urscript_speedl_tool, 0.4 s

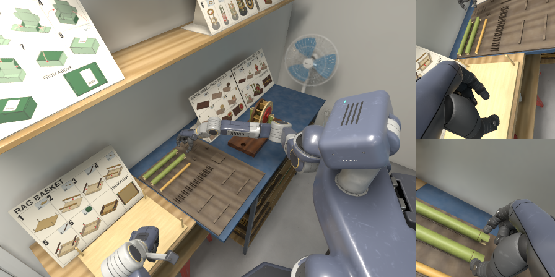R -150 861 877, -31 95 -9, -78 -20 59, 28, tips 15 17 124, 15 76 125, 6 44 74, -10 40 67, -22 39 60. L -184 756 312, 0 100 0, 0 0 -100, 15, tips 15 -26 124, 15 -68 125, 6 -43 75, -10 -40 67, -21 -39 60. Base. Camera 990, -2 67 74, 100 2 0

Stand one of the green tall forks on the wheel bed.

speedl(in_tool([-0.038, 0.040, 0.143, 0.00, 0.00, 0.01]), a=5) # right
rq_move(181) # right
set_thumb([0.000, 0.000, 0.000]) # right
set_index([0.000, 0.000, 0.000]) # right
set_middle([0.000, 0.000, 0.000]) # right
set_ring([0.000, 0.000, 0.000]) # right
set_little([0.000, 0.000, 0.000]) # right
speedl(in_tool([0.000, 0.000, 0.000, 0.00, 0.00, 0.00]), a=5) # left
rq_move(216) # left
set_thumb([0.000, 0.000, 0.000]) # left
set_index([0.000, 0.000, 0.000]) # left
set_middle([0.000, 0.000, 0.000]) # left
set_ring([0.000, 0.000, 0.000]) # left
set_little([0.000, 0.000, 0.000]) # left
set_base([0.000, 0.000, 0.000])
